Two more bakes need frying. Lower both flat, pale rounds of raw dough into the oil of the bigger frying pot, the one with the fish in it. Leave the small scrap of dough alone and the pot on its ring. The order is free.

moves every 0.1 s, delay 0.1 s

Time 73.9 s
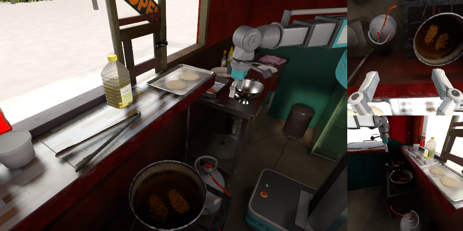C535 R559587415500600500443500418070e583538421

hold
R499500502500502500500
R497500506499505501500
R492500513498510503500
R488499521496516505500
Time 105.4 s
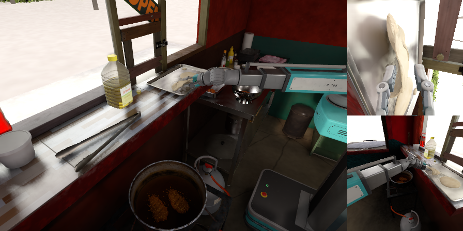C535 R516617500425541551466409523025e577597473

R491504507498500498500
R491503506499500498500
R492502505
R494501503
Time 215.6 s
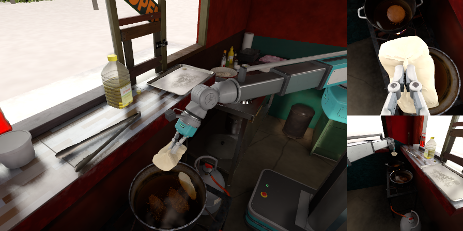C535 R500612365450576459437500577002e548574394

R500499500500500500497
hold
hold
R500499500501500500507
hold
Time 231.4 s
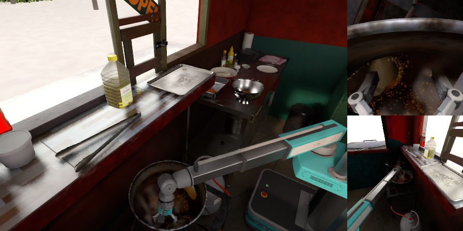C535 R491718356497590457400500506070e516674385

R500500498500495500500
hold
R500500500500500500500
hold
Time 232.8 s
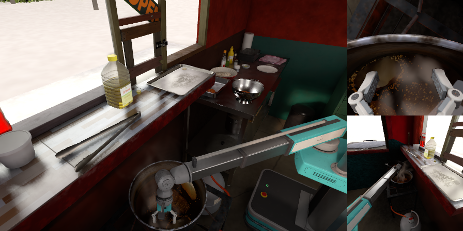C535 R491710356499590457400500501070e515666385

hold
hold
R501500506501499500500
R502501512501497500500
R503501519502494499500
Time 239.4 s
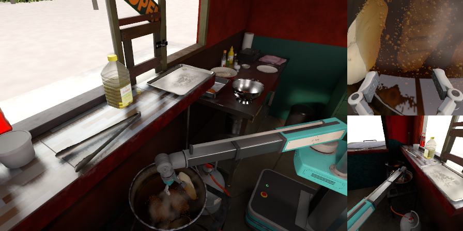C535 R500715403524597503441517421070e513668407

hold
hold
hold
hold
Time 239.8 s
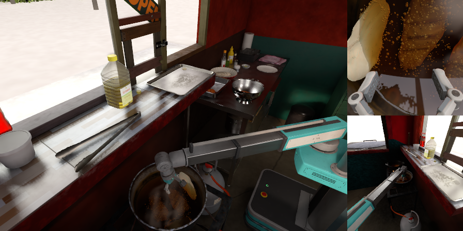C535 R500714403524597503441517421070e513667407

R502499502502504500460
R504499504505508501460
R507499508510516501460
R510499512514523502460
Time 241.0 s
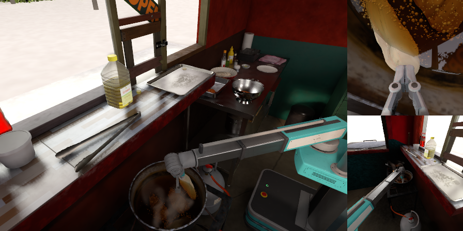C535 R512711416524591534403521511000e525667405

R510495512514521509500
R509495510512518508500
R506496506509513506500
R504498504505508504500
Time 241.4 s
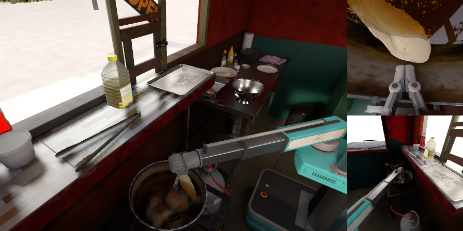C535 R516709420524587543408505540000e529667405

R502499502502504502500
hold
hold
hold
R500500501
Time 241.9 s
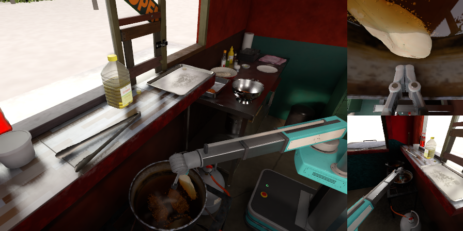C535 R517709420524587544410503543000e529667405

R499500503
R499500504
R499499503
R499499502
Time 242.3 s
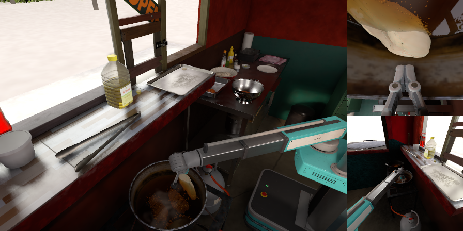C535 R516709422524587544410503543000e529666407

hold
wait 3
R500501500
hold
R500502500
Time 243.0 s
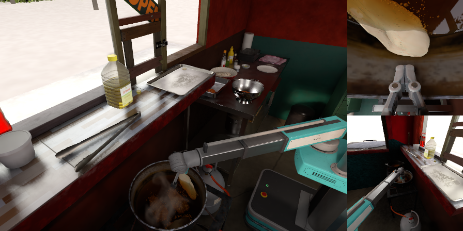C535 R516709422524587544410503543000e529667407

R501502500
R500503500
R500503500
R500504500
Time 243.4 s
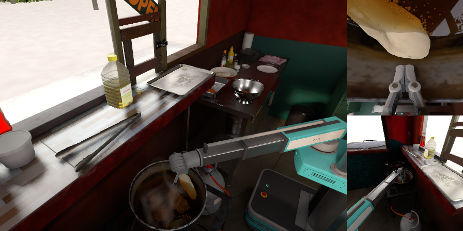C535 R516710422524587544410503543000e529668407

R500504500
R500505500
R500505500
R500505500
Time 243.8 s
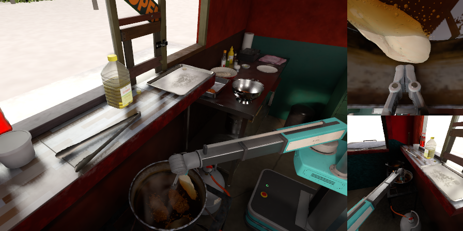C535 R516712422524587544410503543000e529670407

R500504500
R500504500
R500504500
R500505500
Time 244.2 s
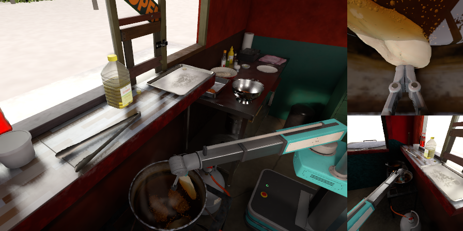C535 R516714422524587544410503543000e529672407

R500504500
R500503500
R500503500
R500503500
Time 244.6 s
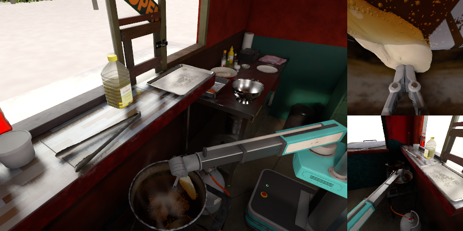C535 R516716422524587544410503543000e529674407

R501502500
R501501500
R500499500
hold
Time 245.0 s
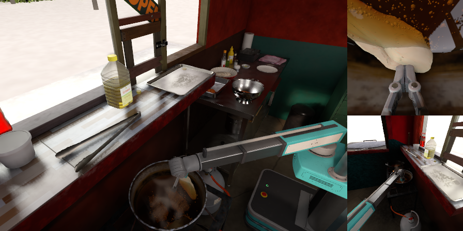C535 R516717422524587544410503543000e529674407

hold
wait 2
R499500499
hold
R499500499
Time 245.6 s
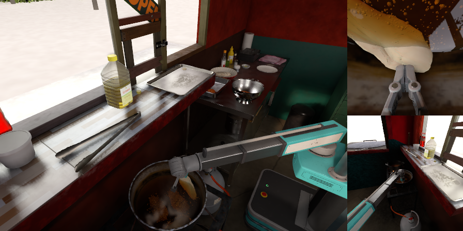C535 R516716422524587544410503543000e529674406

hold
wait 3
R500501500
R500502500
R500503500
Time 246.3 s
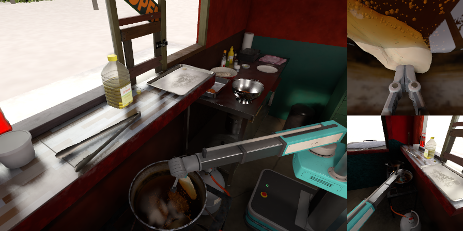C535 R516717421524587544410503543000e528675406

R500503500
R500504500
R500504500
R500504500
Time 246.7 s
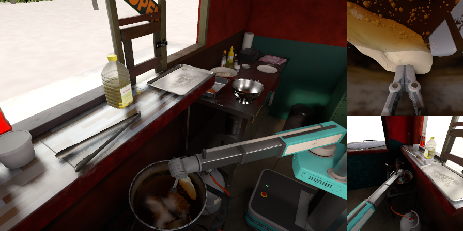C535 R516718421524587544410503543000e528676406

R500504500
R500504500
R500503500
R501503500
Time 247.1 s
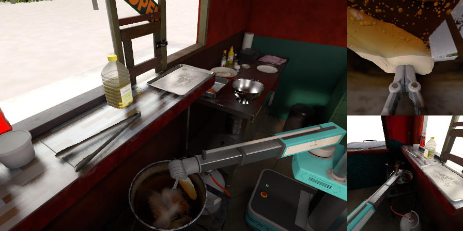C535 R515720421524587544410503543000e528678406

hold
R500500500
hold
hold
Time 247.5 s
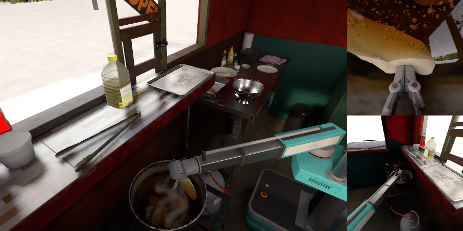C535 R515721421524587544410503543000e528678406

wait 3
R499499499
R497499497
R496500496
R496500495
R495500495
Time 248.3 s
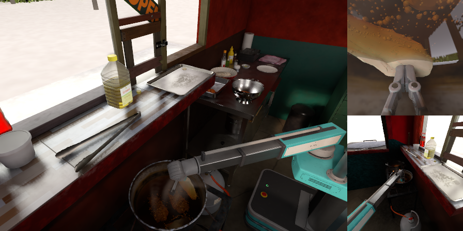C535 R514721419524587544410503543000e527678404

R494500494
R494500494
R495500494
R495500494
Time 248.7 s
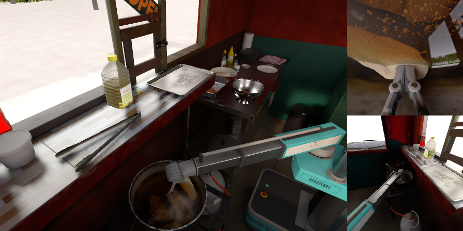C535 R511721417524587544410503543000e524678402

R495500494
R495500494
R496500495
R497500496
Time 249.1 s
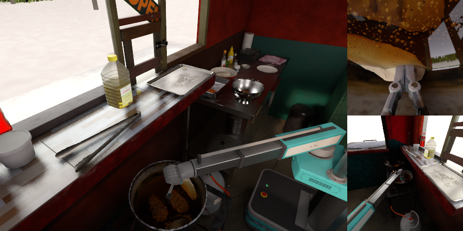C535 R509721414524587544410503543000e522678400

R498500497
hold
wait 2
R500499500
R499495500e499496500
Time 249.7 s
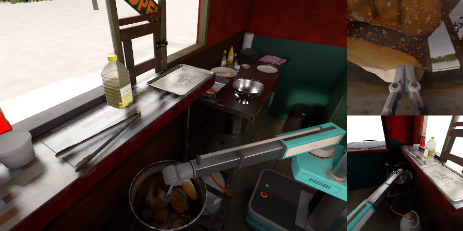C535 R509720414524587544410503543000e521678399

R500490500e500490500
R500484500e500485500
R500480500e500481500
R500476500e499479499
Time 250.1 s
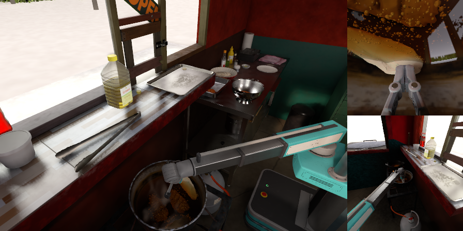C535 R509714414524587544410503543000e521672399

R500472500e499478498
R500471500e499478498
R500472500e499478498
R500473500e500478500
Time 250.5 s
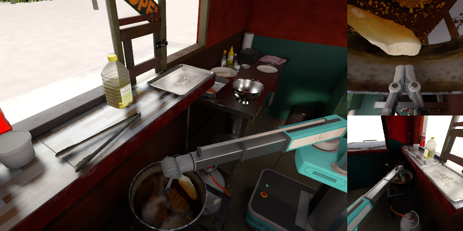C535 R509704414524586545410503543000e521662398

R500474500e500478500
R500472501e500478500
R500472501e500478500
R500473500e500478500
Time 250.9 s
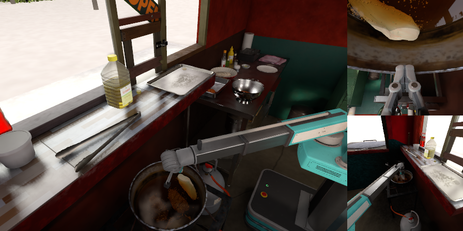C535 R509694414524586545410503543000e521652399

R500474500e500478500
R500474500e500478500
R500473500e500478499
R500472500e500478499
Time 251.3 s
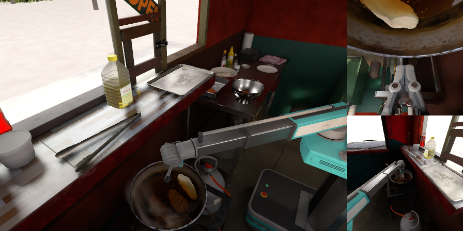C535 R508684414524586545410503543000e521642399

R500473500e500478499
R500473500e500478500
R501474500e500478500
R500473500e500478500
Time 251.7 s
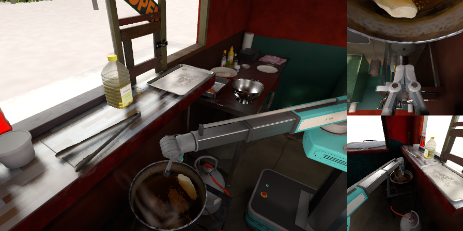C535 R509674414524586545410503543000e521632399

R500474500e500478500
R500477500e501478501
R500482500e502481502
R500489500e501489501
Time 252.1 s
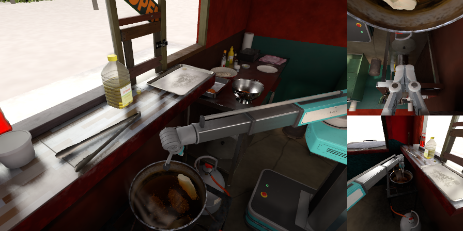C535 R509665414524587544410503543000e521622399

hold
hold
hold
hold
R506502501498500501540
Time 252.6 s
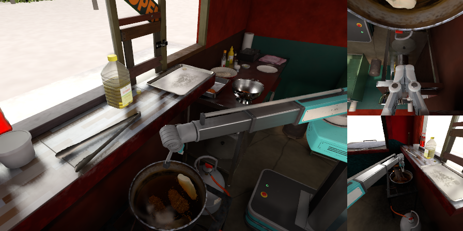C535 R508664414524587544410503543000e521622399

R513504503495499502540
R520506505492499504540
R525507505490499505540
R527507506489499505540
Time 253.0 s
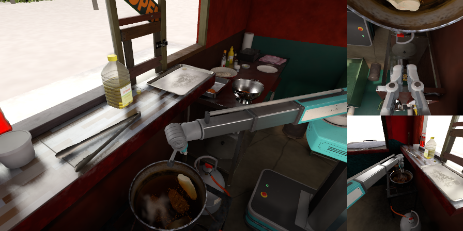C535 R515666415519591536409503542012e532621405

R526507506490499505540
R519505504492500504540
R512503502495500503536
R505501501
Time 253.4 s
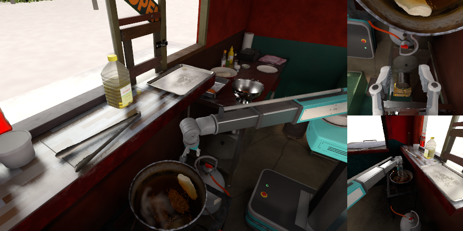C535 R525668417513596524409502541047e543621412

hold
hold
hold
hold
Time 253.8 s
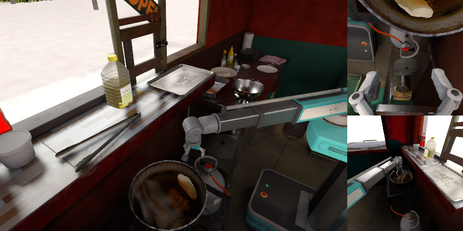C535 R525669417512597523409502541070e544621412

hold
hold
hold
hold
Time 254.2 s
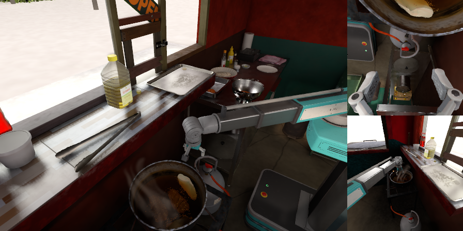C535 R525669417512597523409502541070e544621412

hold
hold
hold
hold
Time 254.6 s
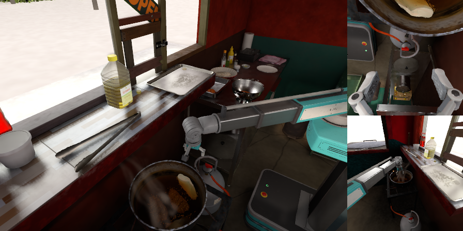C535 R525669417512597523409502541070e544621412

done
